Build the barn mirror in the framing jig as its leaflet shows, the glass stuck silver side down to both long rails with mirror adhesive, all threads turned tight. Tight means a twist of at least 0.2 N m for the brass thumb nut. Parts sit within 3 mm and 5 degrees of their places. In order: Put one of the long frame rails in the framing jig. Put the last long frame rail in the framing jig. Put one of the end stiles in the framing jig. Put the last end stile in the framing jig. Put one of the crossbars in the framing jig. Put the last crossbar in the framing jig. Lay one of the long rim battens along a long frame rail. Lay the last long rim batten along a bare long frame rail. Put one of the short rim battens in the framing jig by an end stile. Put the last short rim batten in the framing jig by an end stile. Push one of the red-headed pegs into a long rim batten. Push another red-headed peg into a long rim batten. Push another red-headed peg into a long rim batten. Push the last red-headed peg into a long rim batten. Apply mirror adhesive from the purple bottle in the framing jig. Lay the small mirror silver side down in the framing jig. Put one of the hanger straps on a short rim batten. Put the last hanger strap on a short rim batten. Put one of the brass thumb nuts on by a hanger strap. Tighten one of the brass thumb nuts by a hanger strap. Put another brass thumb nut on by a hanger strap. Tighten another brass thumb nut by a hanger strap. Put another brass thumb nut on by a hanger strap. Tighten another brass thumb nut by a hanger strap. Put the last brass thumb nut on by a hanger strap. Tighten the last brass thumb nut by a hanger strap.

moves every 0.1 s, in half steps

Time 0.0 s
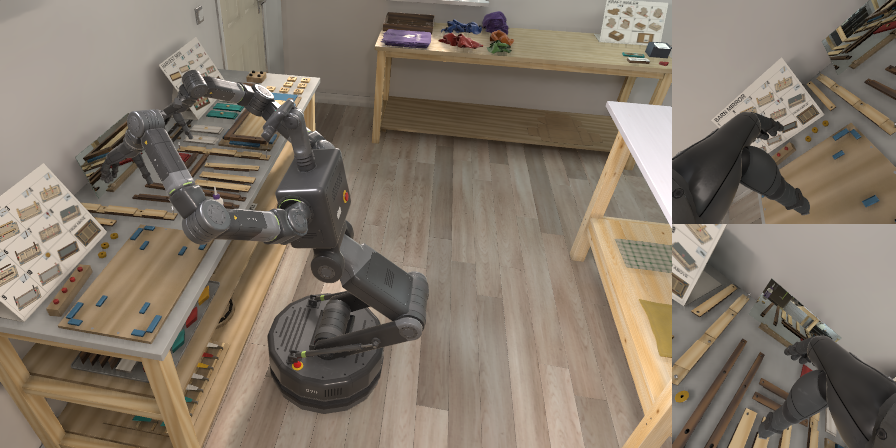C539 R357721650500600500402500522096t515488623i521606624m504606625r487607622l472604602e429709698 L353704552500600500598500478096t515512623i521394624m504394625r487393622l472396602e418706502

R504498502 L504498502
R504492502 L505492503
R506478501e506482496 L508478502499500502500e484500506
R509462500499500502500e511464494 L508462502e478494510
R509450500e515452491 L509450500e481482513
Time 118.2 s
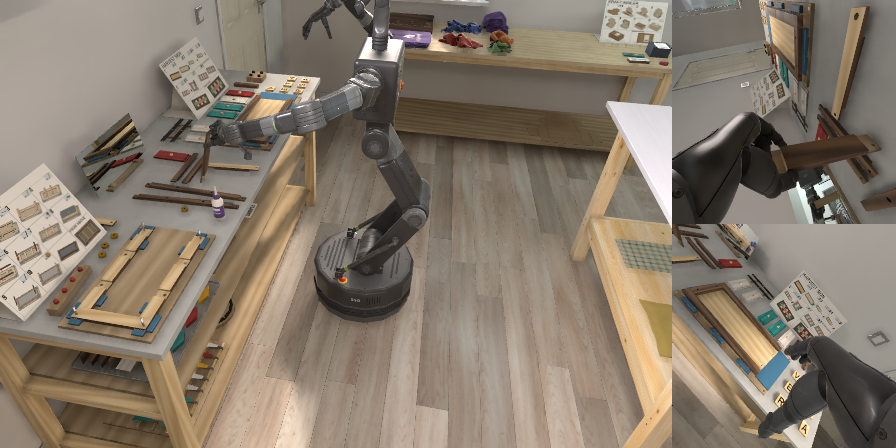C539 R482694844500600500401500490096t515488623i521606624m504606625r487607622l472604602e558700867 L381740669415550517480500402021t515478624i515430625m507455563r490460558l478458551e481683610

L551514490499500488500e536506475
L553516489497500488500r501501500
L553520489498500486500r501502500
L549522489498500486500e527506484
L546526490498500486500r500501500e527514484
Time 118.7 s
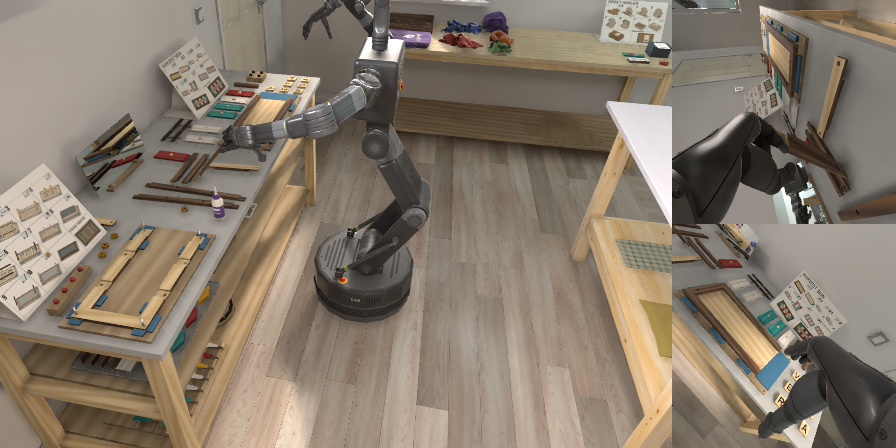C539 R482694844500600500401500490096t515488623i521606624m504606625r487607622l472604602e558700867 L395745667421559516480500402007t515467622i516436625m507455562r491463558l478458551e490684605

L544528491498500486500r499499500e526512486
L527518495498500490500
L510506498
hold
hold
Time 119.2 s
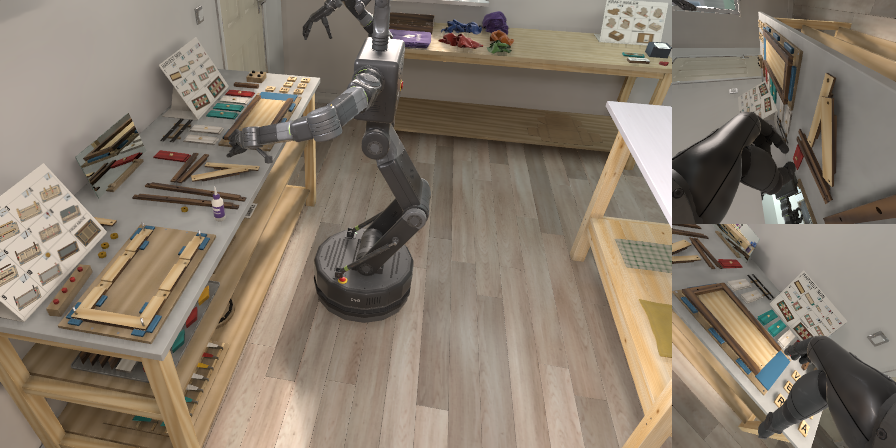C539 R482694844500600500400500490096t515488623i521606624m504606625r487607622l472604602e558700867 L401749665425565515480500402006t516466622i516436625m507455562r490462558l478458551e493685603

hold
Lt500502501i500497501m500501502
Lt499513504i501487503m499504513r500500501
Lt500526504i502473503m498491543r500499503l500501501
Lt500536501i506469500m499460558r500500503l501502503
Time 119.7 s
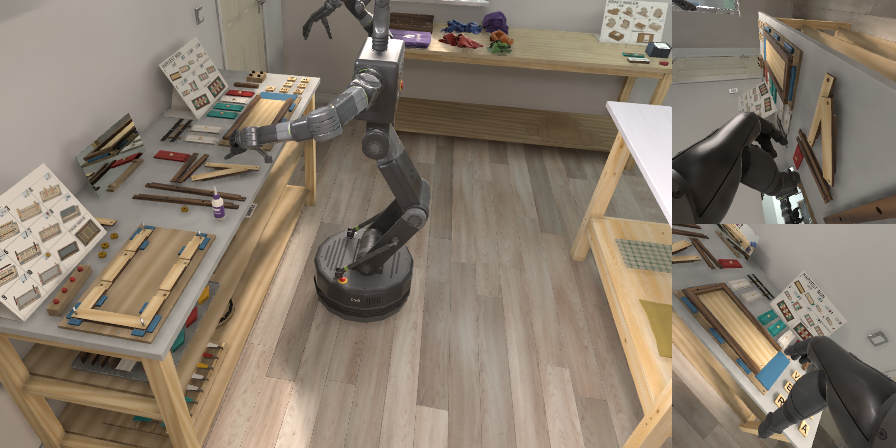C539 R482694844500600500401500490096t515488623i521606624m504606625r487607622l472604602e558700867 L401749665425565515480500402036t515486626i517414628m505455595r490462560l478459551e493685603

Lt501529499i504480498m499438544r500498505l501503505
Lt500518497i505485496m502450516r500499504l500501504
Lt500509498m502476501l500501503
Lm501491499
Lt500498500i501500500m500500499r500499502l501500504
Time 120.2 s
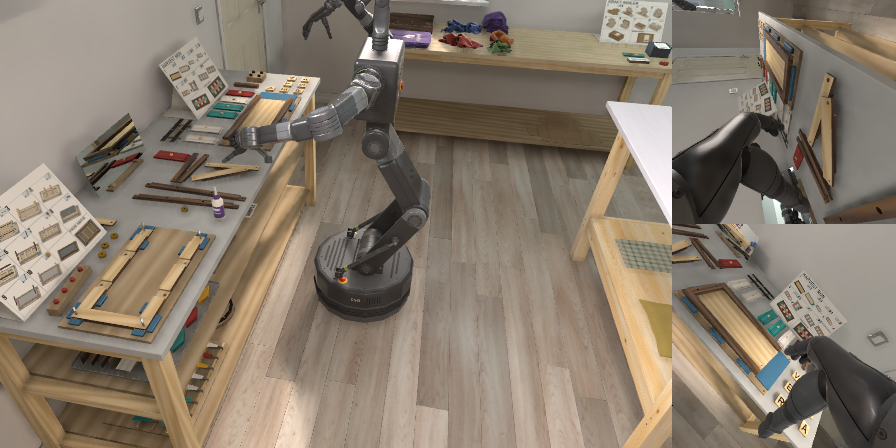C539 R482694844500600500401500490096t515488623i521606624m504606625r487607622l472604602e558700867 L401749665425565515480500402096t515511623i523394624m506396626r490461565l479461557e493685603

L504500502498504499500t500491501i501510501m500508500
L511500505495512496500t500487501i500516501m500512500l500500502
L518500508492520494500t500487500i500514500m500513500e496504500
L525500514489528491500t499488500i500512500m500512500e492506503
L530502516485532489500t499488500i500513500m500512500
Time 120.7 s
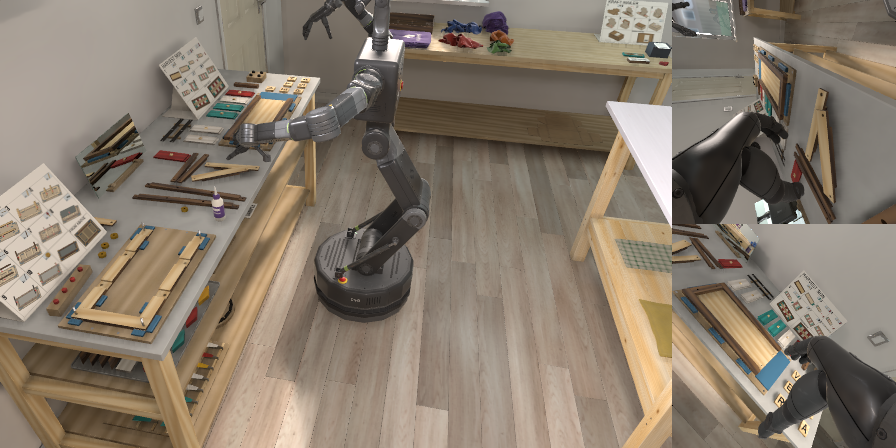C539 R482694844500600500401500490096t515488623i521606624m504606625r487607622l472604602e558700867 L406750668432570522464495407064t515492624i524415625m506413625r490460566l479461560e492686603

L529500518485534489500t500493500i500506500m500511500
L529498518486534487500t500495500i500505500m500505500e477496511
L530500516486534487500t500497500m500504500
L528502515485534489500t500497500
L527500517485534489500t500497500i500502500m500503500r500500499
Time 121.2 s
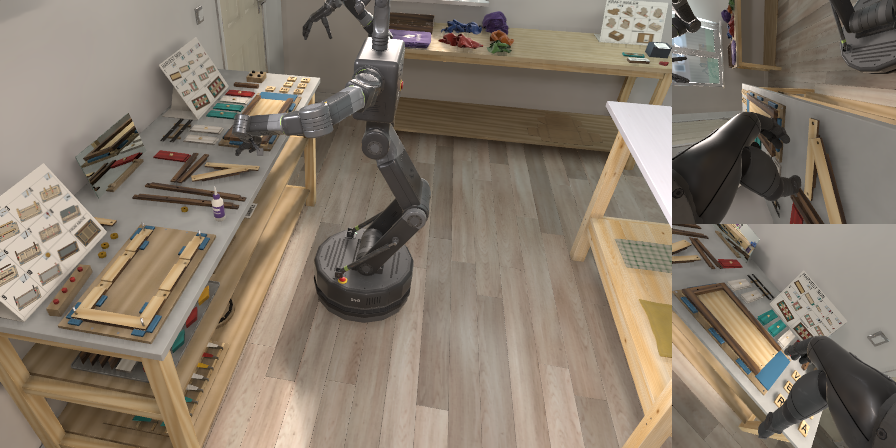C539 R482694844500600500400500490096t515488623i521606624m504606625r487607622l472604602e558700867 L414750672446579530439489422048t515485624i524422625m506422625r490460566l479461560e487684606

L529500518486534487500t500498500i500501500m500501500r500499500
L529502518486534487500t500497500i500502500m500502500r500500499
L529502518485534489500t501500500i500499500m500499500r500500501
L528500520485534489500t500501500i500499500r500500501
L529500518486534487500t500501500i500499500r500500501
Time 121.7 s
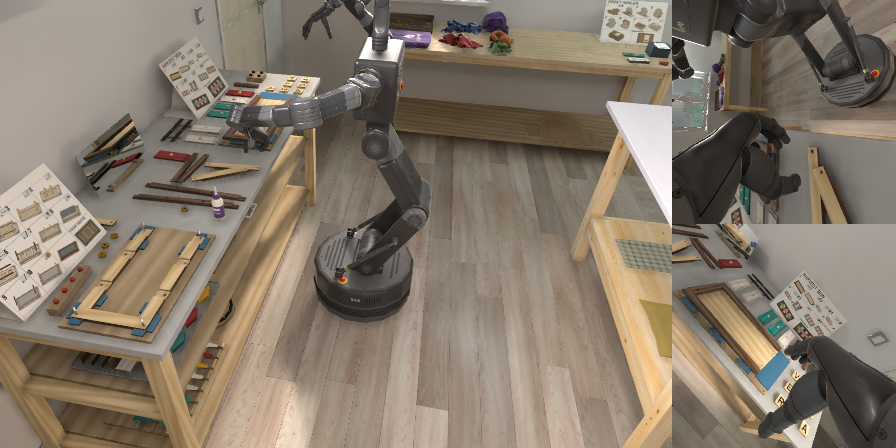C539 R482694844500600500401500490096t515488623i521606624m504606625r487607622l472604602e558700867 L422751677465588534417488446046t515483624i524423625m506423625r490460567l479461560e478681612

L529502518486534487500r500500499
L531502519483534488500r500500499
L530502520485534489500
L530500520485534489500
L528502520486534487500e466484541
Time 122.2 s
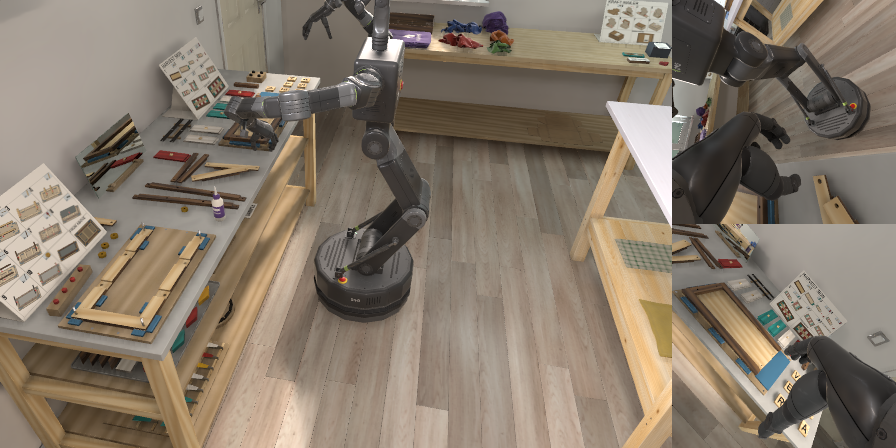C539 R482694844500600500401500490096t515488623i521606624m504606625r487607622l472604602e558700867 L432752683487595528402493479046t515484624i524423625m506423625r490460566l479461560e469679621

L526502516487530490500
L520500514491522491500
L513500506494514495500
L506500501
hold
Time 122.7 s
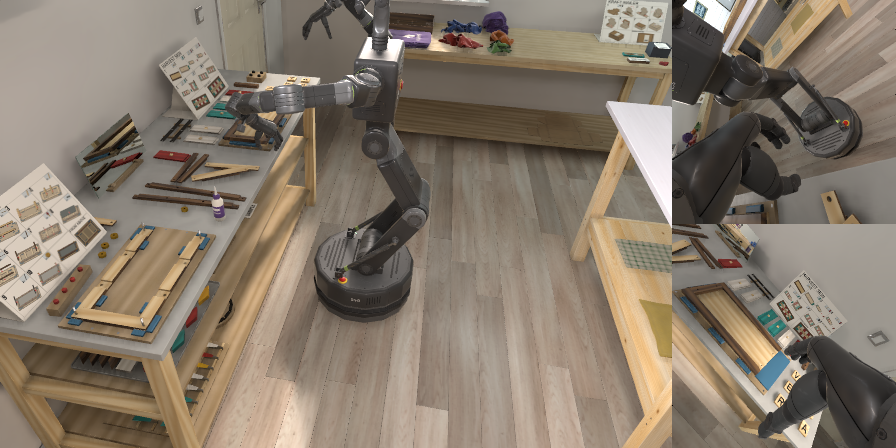C539 R482694844500600500401500490096t515488623i521606624m504606625r487607622l472604602e558700867 L436753685496597523400497494046t515484624i524423625m506423625r490460566l479461560e464677628

hold
hold
B499502497
L500498500 B496508490
B493517479
B489527468
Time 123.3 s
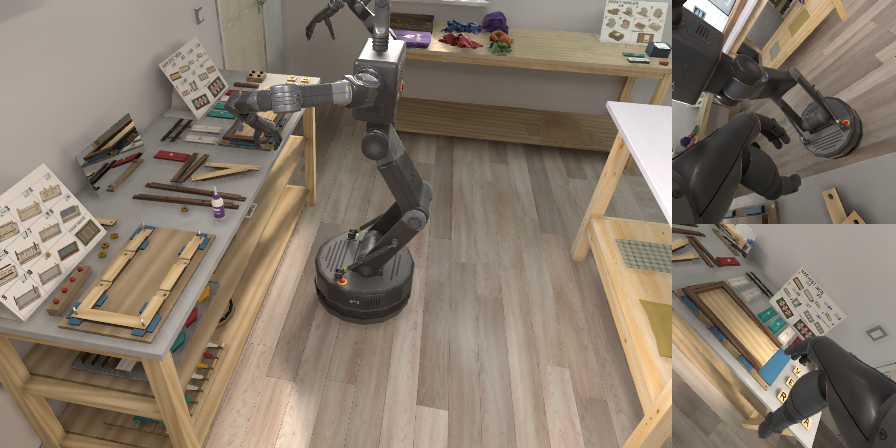C539 R486695844500600499400500493096t515488623i521606624m504606625r487607622l472604602e563699863 L435753686497597523400497497046t515484624i524423625m506423625r490460566l479461560e462677627

B486535458
B483542449
B481548442
B479554435
B477559429
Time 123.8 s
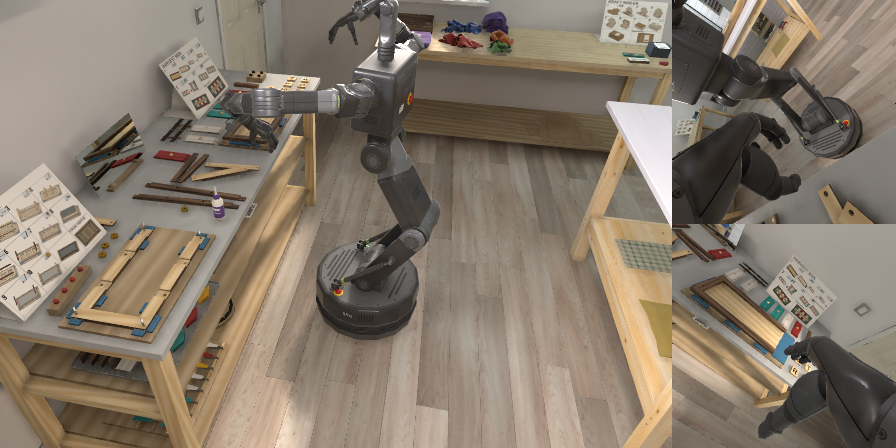C539 R516694824500600500401500515096t515488623i521606624m504606625r487607622l472604602e591699832 L431753681502597523402497519046t515484624i524423625m506423625r490460566l479461560e446677620

B476563424
B476566421
B476568420
B475568420
B476565422
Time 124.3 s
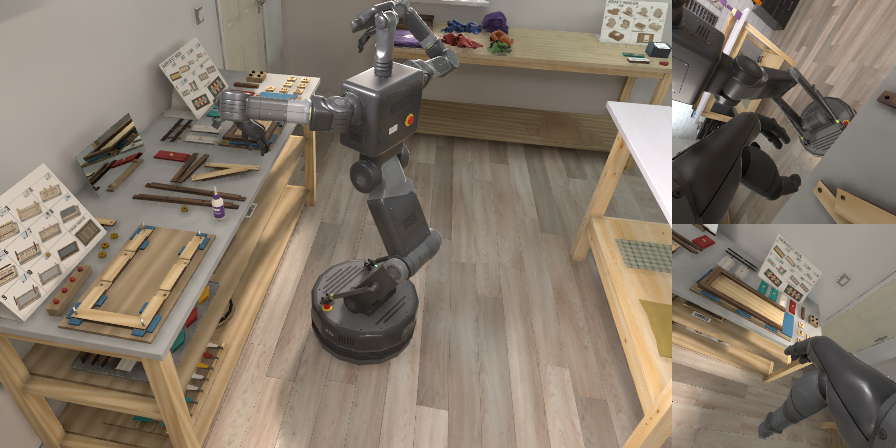C539 R547694790500600500410500543096t515488623i521606624m504606625r487607622l472604602e621699777 L424753678508597522411497546046t515484624i524423625m506423625r490460566l479461560e422677615

B477563424
B478558430
B479553436
B481548442
B484541450
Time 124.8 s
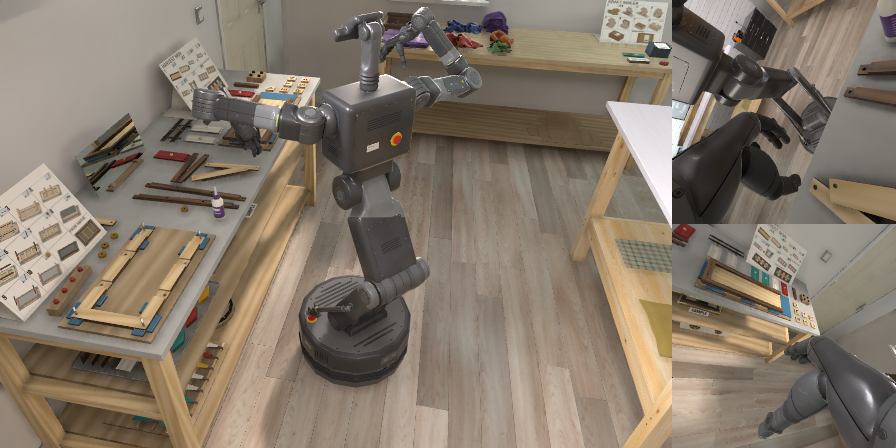C539 R563694760500600500421500562096t515488623i521606624m504606625r487607622l472604602e633700724 L419753677513597520424497565046t515484624i524423625m506423625r490460566l479461560e400677617

B487533459
B490525469
B493517480
B496508491
hold
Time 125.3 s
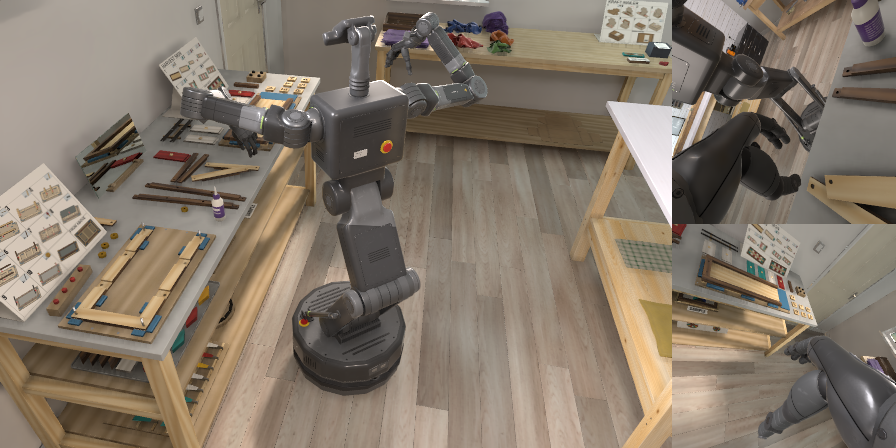C539 R567694745500600500428500569096t515488623i521606624m504606625r487607622l472604602e634700702 L416753677515597518431497572046t515484624i524423625m506423625r490460566l479461560e391677620

hold
hold
hold
hold
L478500496498508504500
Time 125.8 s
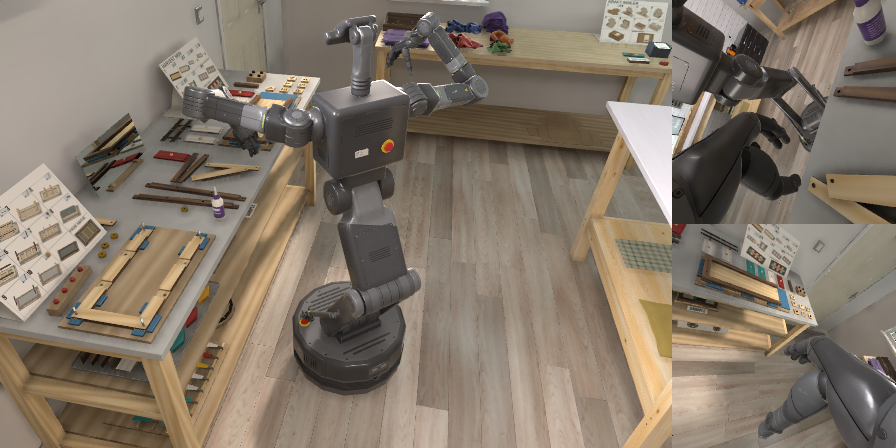C539 R568694746500600500428500569096t515488623i521606624m504606625r487607622l472604602e634700702 L416753678515597518431497573046t515484624i524423625m506423625r490460566l479461560e391677619

L456500500497516507500
L435500503493526510500
L417502504492532514500
L408504504491536516500
L409506502491536516500
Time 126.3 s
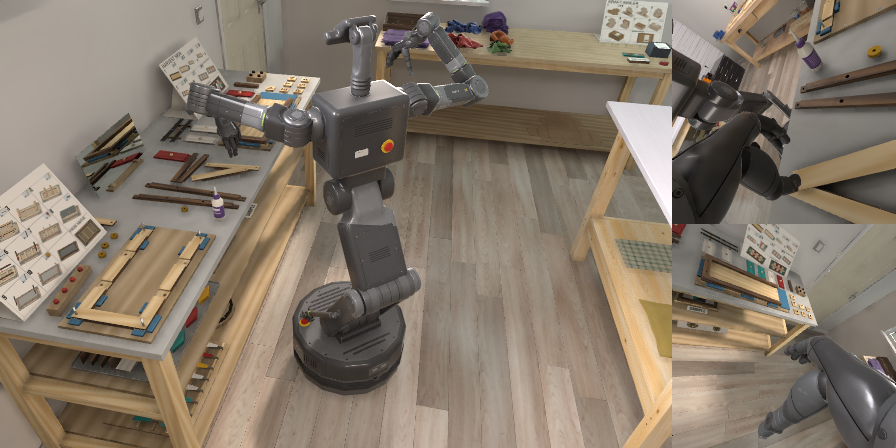C539 R568694746500600500428500569096t515488623i521606624m504606625r487607622l472604602e634700702 L396754679508599509453496588046t515484624i524423625m506423625r490460566l479461560e393677627

L418516502492532514500
L429532501494528513500
L456542500498518510500
L483540499
L496524498
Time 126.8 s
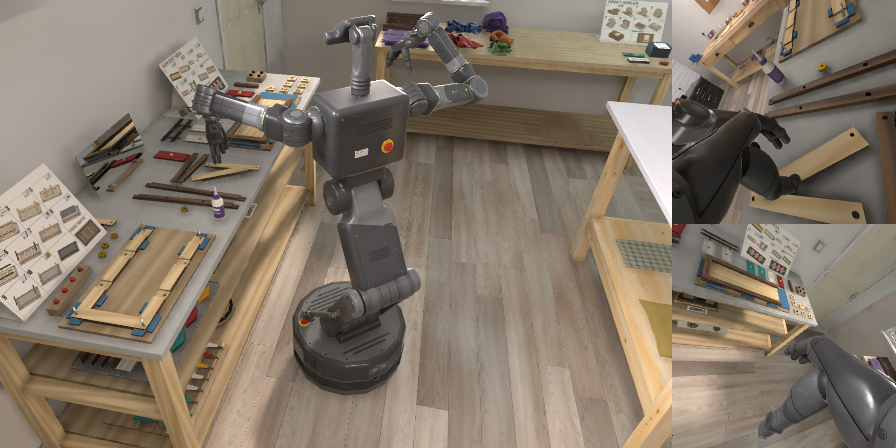C539 R568694746500600500428500569096t515488623i521606624m504606625r487607622l472604602e634700702 L383761679502600504469497595046t515484624i524423625m506423625r490460566l479461560e396682635

L501508498
L501500498
hold
L501502498
L501514498500502500500e504500506
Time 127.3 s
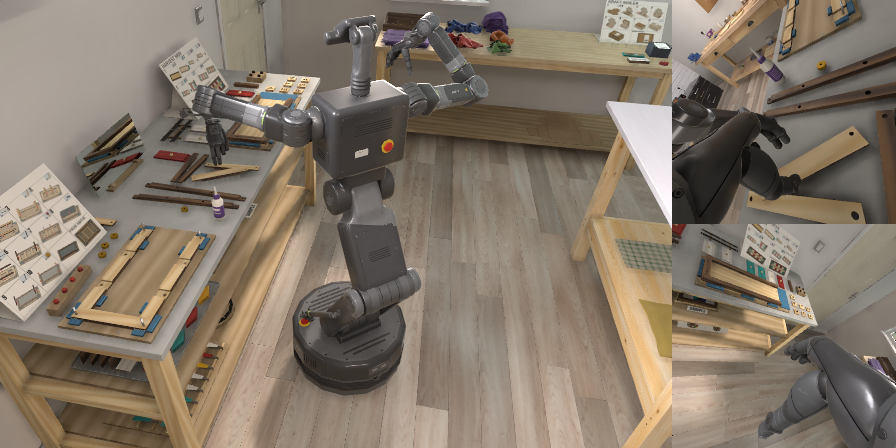C539 R568694746500600500428500569096t515488623i521606624m504606625r487607622l472604602e634700702 L384763679502600504469496595046t515484624i524423625m506423625r490460566l479461560e396683635

L503530499
L504550500500502500500
L506562501500504500500
L504554500e503544508
L503540499
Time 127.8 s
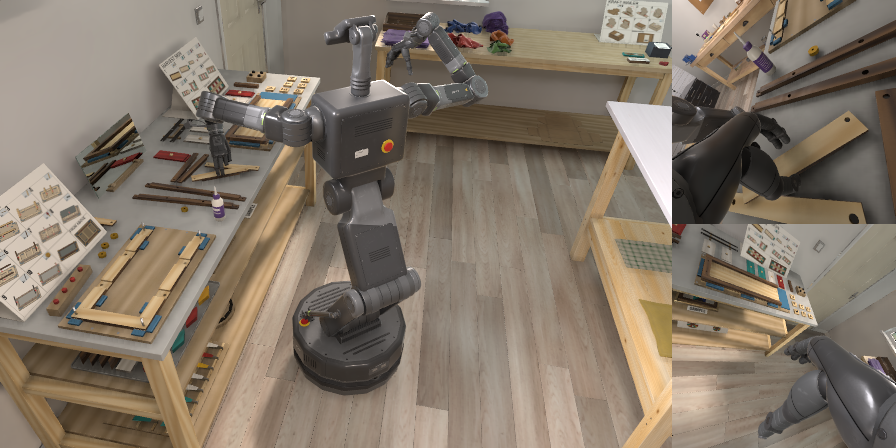C539 R568694746500600500428500569096t515488623i521606624m504606625r487607622l472604602e634700702 L385776679502600504471497596046t515484624i524423625m506423625r490460566l479461560e397690639

L499528497
L501516498
L501508498
hold
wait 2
Lt500495500i500505500m500505500
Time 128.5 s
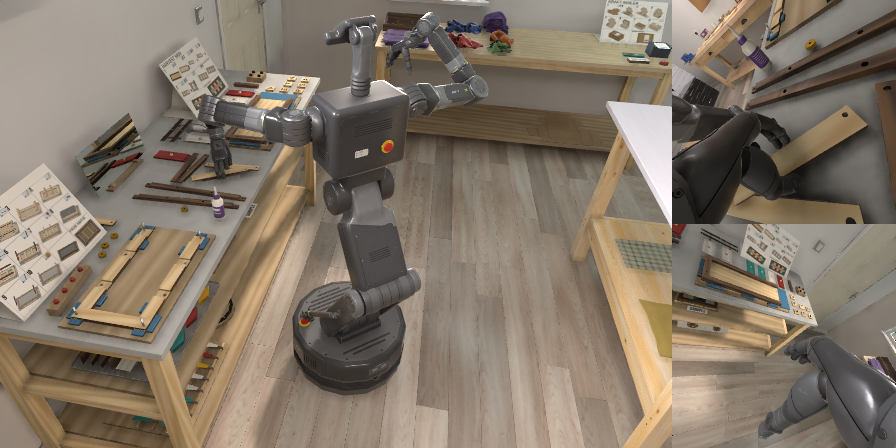C539 R568694746500600500428500569096t515488623i521606624m504606625r487607622l472604602e634700702 L385780679502600504471497596046t515484624i524423625m506423625r490460566l479461560e398693639

hold
Lt500495500i500505500m500505500
Lt500496500i500505500m500505500
Lt500501500i500505500m500505500
Lt500497499i500501499m500501499
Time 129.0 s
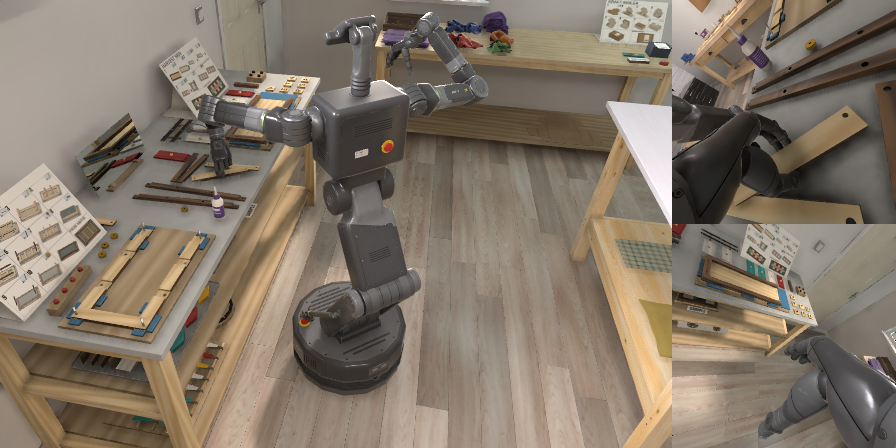C539 R568694746500600500428500569096t515488623i521606624m504606625r487607622l472604602e634700702 L385780679502600504471497596036t515480625i524429626m506429626r490460566l479461560e398693639

Lt501489498i500502499m500503499r500500498l500499498
Lt501481496i499505499m500505498r500500497l501500497
Lt501482496i499507499m500507498r500500497l501499497
Li499509498m500509497r500500497l501499497
Li499510498r500500497
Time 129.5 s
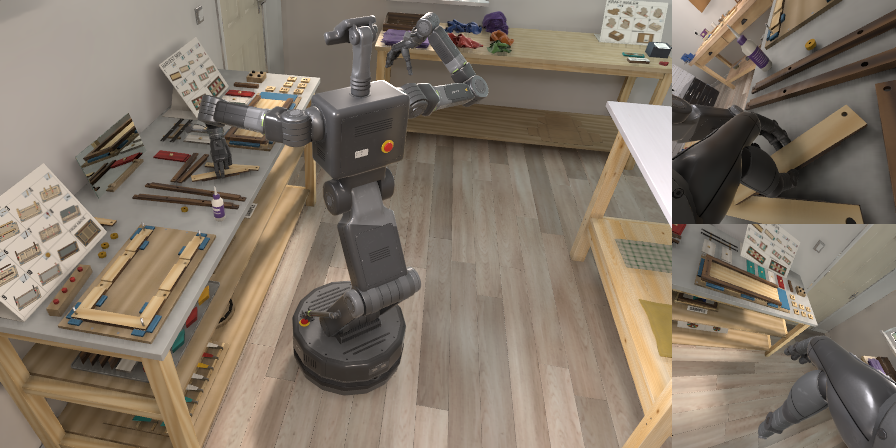C539 R568694746500600500428500569096t515488623i521606624m504606625r487607622l472604602e634700702 L385780679502600504471497596033t515477624i524429625m507429625r490460562l479460556e398693639

Lm499509497r500500497l500500498
Li499509498r500500497l500500498
Lr500503500
Lr500502500
Lr500502501
Lr500502501
hold
Lr500501501
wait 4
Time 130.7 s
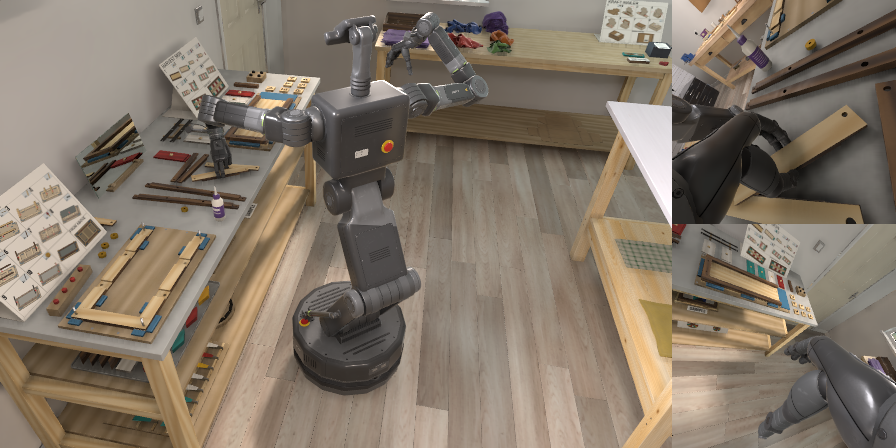C539 R568694746500600500428500569096t515488623i521606624m504606625r487607622l472604602e634700702 L385780679502600504471497596033t515477624i524429625m506429625r491464561l479460553e398693639

L499484497
L498466499
L500446500
L501432498500496500500
L499418497500488500500
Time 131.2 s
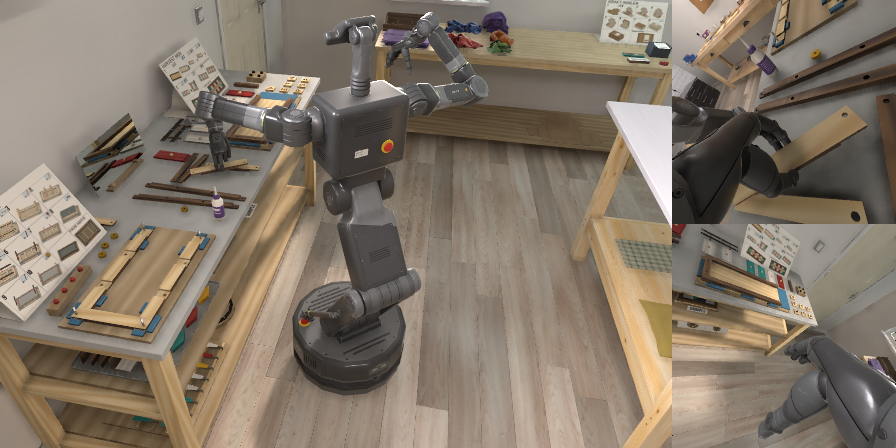C539 R568694746500600500428500569096t515488623i521606624m504606625r487607622l472604602e634700702 L385770680501600504470496595033t515477624i524429625m506429625r491464561l479460553e396687637

L499414497500480500500
L501424498498472499500
L501438498498464499500
L499448497498460499500
L499450497500460500500
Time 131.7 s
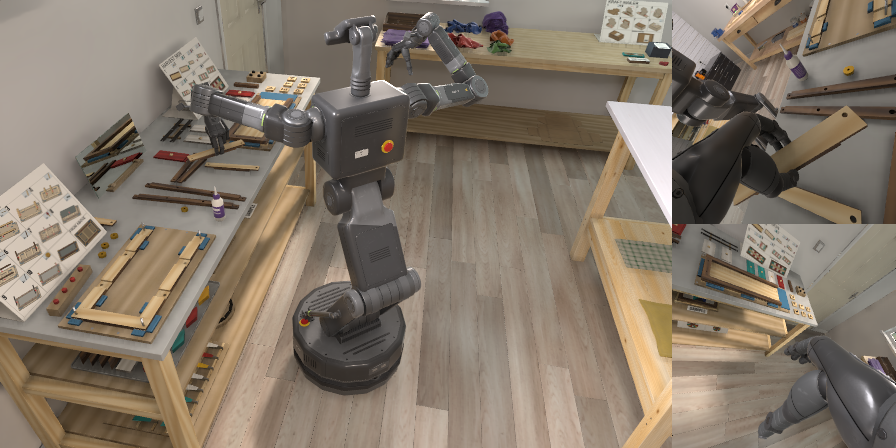C539 R568694746500600500428500569096t515488623i521606624m504606625r487607622l472604602e634700702 L385753680500600504449497586033t515477624i524429625m506429625r491464561l479460553e395680632

L501450498500460500500
L501450498500460500500
L499450497498460499500
L499448497498462499500e498478481
L501450498500462500500e497476479
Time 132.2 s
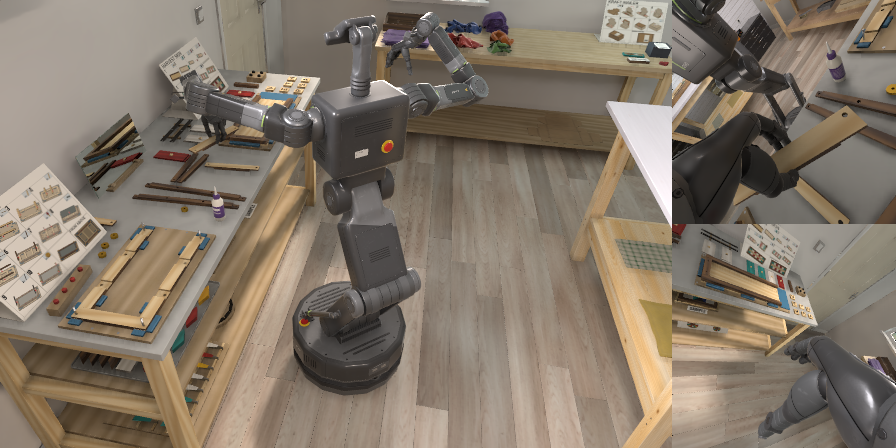C539 R568694746500600500428500569096t515488623i521606624m504606625r487607622l472604602e634700702 L385740679499600503421498561033t515477624i524429625m506429625r491464561l479460553e393676627

L500450500500460500500
L499450497498460499500
L499450497500462500500
L500452496500462500500
L498456490500460500500
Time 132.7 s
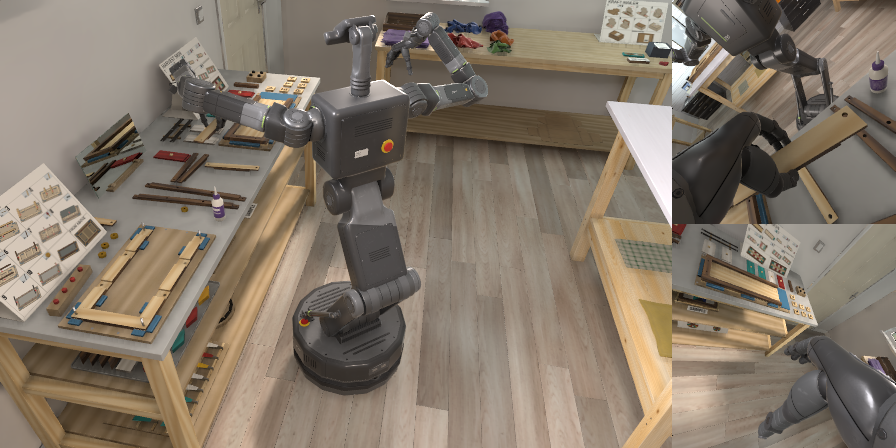C539 R568694746500600500428500569096t515488623i521606624m504606625r487607622l472604602e634700702 L385726679498600502404498527033t515477624i524429625m506429625r491464561l479460553e392671620

L496464480501460498500
L494474469501460498500
L491486456500460500500
L487496446500460500500
L484506433498460499500
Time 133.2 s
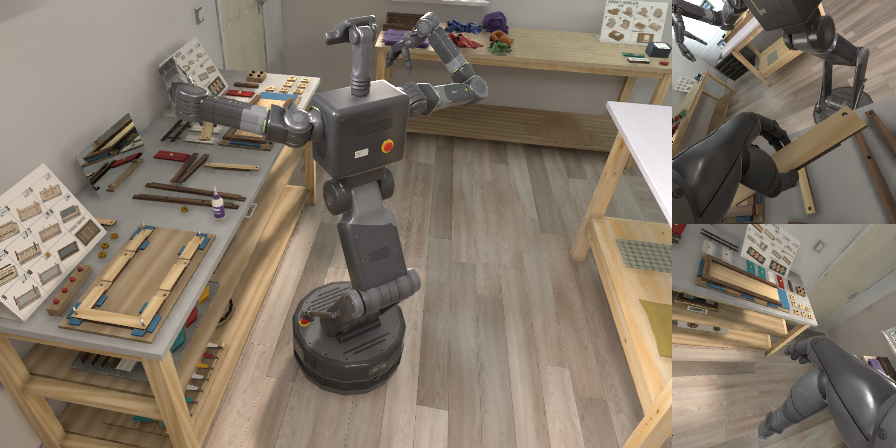C539 R568694746500600500428500569096t515488623i521606624m504606625r487607622l472604602e634700702 L383720670498600501401498489033t515477624i524429625m506429625r491464561l479460553e390671602

L483516422499462497500
L479526411501462498500
L479536402501462498500
L477540397500460500500
L478540395500462500500
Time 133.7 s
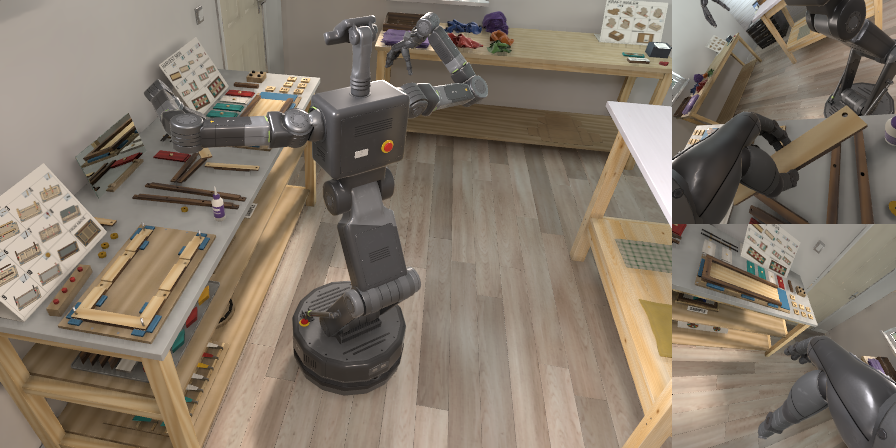C539 R568694745500600500428500569096t515488623i521606624m504606625r487607622l472604602e634700702 L377728647499600500411499455033t515477624i524429625m506429625r491464561l479460553e393683574

L477540397498462499500
L477542397499462497500
L476542399498462499500
L477542397498462499500
L477542397498462499500e560554437
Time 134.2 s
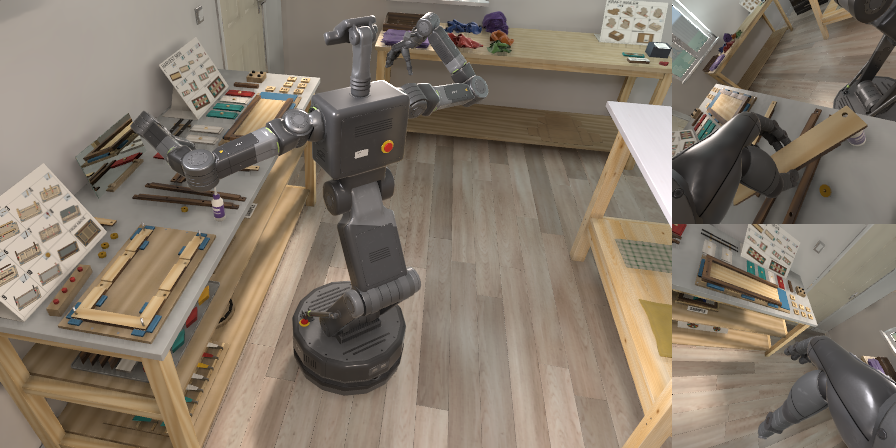C539 R568694745500600500428500569096t515488623i521606624m504606625r487607622l472604602e634700702 L371740619500600500432500427033t515477624i524429625m506429625r491464561l479460553e406700551

L476540399500462500500e557550447
L475540401500462500500e557540453
L476542399498462499500e553532461
L476542399498462499500e548526467
L476544403498462499500e544522472
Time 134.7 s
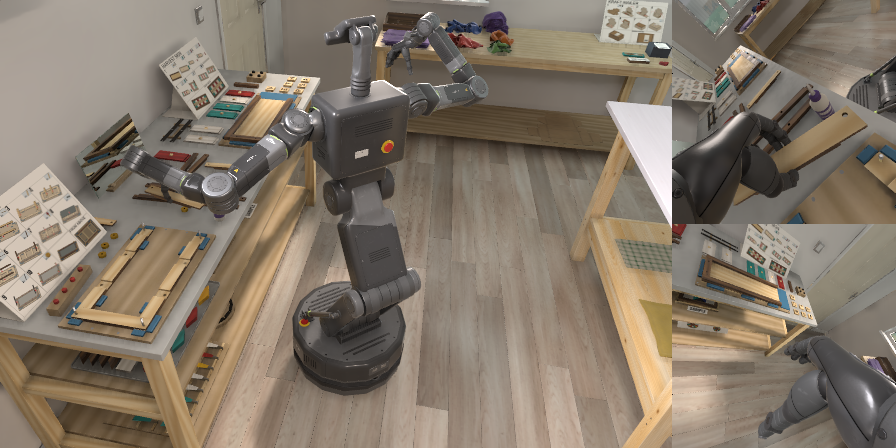C539 R568694745500600500428500569096t515488623i521606624m504606625r487607622l472604602e634700702 L365751591501600500461501408033t515477624i524429625m506429625r491464561l479460553e420710540

L478556417498468499500e538520480
L485566436498476499500e527520488
L492560465499486502500e515518496
L495546487499494502500e509514500
L498522499
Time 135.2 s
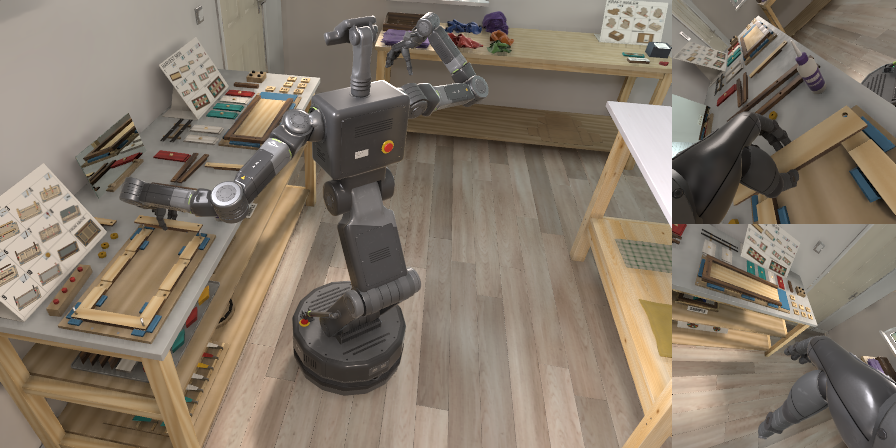C539 R568694745500600500428500569096t515488623i521606624m504606625r487607622l472604602e634699702 L361766577501600500480501402033t515477624i524429625m506429625r491464561l479460553e426715537

hold
L501498503
hold
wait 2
L500498504
L499498506
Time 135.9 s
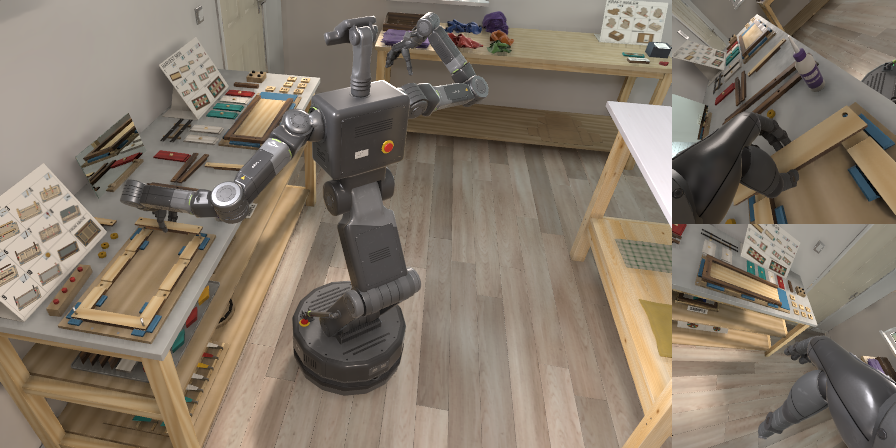C539 R568694745500600500428500569096t515488623i521606624m504606625r487607622l472604602e634699702 L361767577501600500480500402033t515477624i524429625m506429625r491464561l479460553e426715537

L499498506
hold
hold
hold
L500500500498500499500
hold
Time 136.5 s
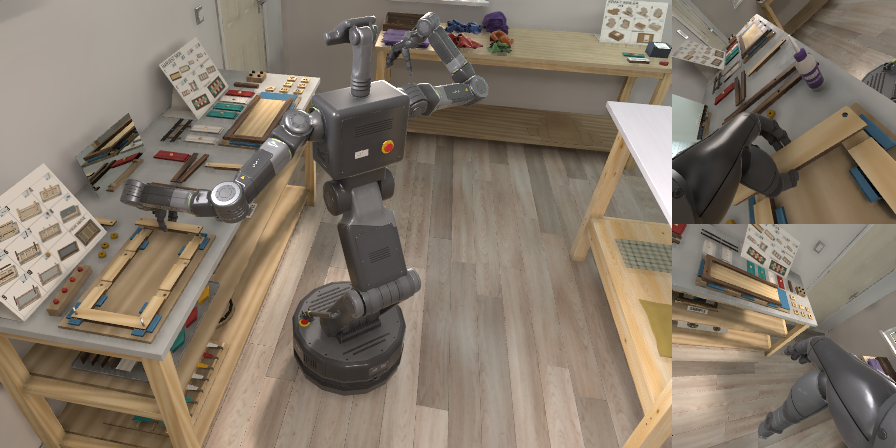C539 R568694745500600500428500569096t515488623i521606624m504606625r487607622l472604602e634699702 L361767577501600500480500402033t515477624i524429625m506429625r491464561l479460553e426715537

L502502501498500499500
L501504503498500499500
L501504503
L499504502
L499506502
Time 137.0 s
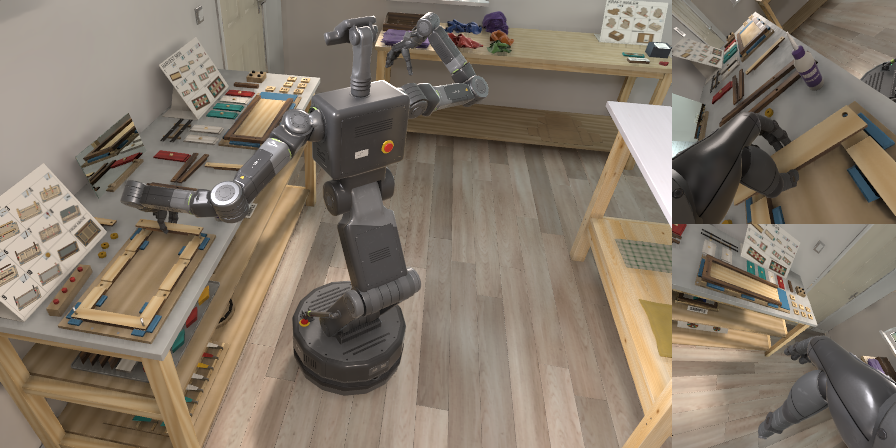C539 R568694745500600500428500569096t515488623i521606624m504606625r487607622l472604602e634699702 L361769577501600499480499402033t515477624i524429625m506429625r491464561l479460553e426715537

L499506502
L501504503
L501502503
hold
hold
hold
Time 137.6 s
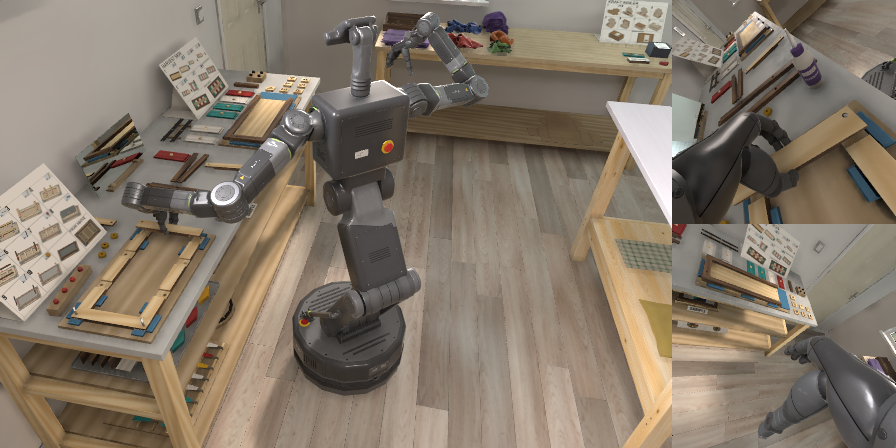C539 R568694745500600500428500569096t515488623i521606624m504606625r487607622l472604602e634699702 L361770577501600499480499402033t515477624i524429625m506429625r491464561l479460553e426715538

L499508502
L499516502
L500520504
L500518504
L501514503501500503500
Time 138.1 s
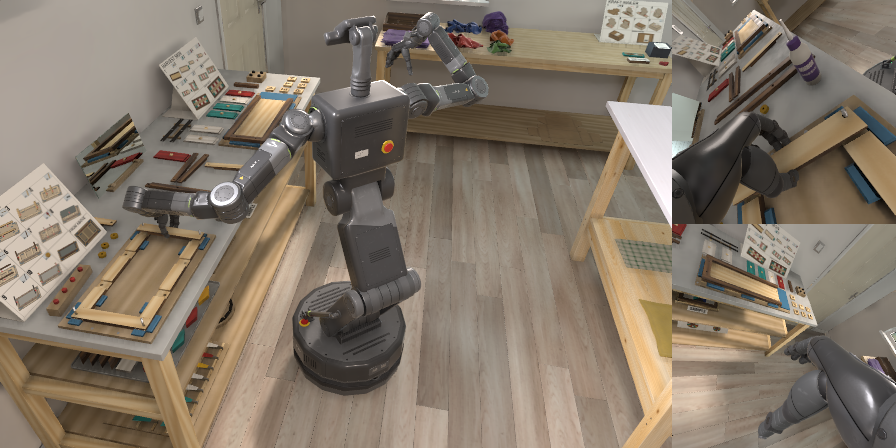C539 R568694745500600500428500569096t515488623i521606624m504606625r487607622l472604602e634699702 L361774577501600499480499402033t515477624i524429625m506429625r491464561l479460553e425716538

L501510503500500504500
L504506502501500503500e509512500
L504502502
L504502502
L501504503499500497500
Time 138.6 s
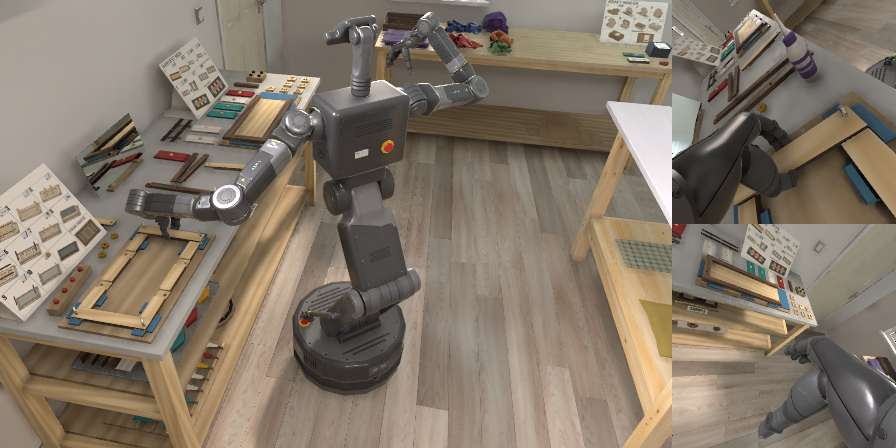C539 R568694745500600500428500569096t515488623i521606624m504606625r487607622l472604602e634700702 L362776577500600499480499402033t515477624i524429625m506429625r491464561l479460553e427718538

L499506502498500495500
L499508502498500495500
L499506502
hold
hold
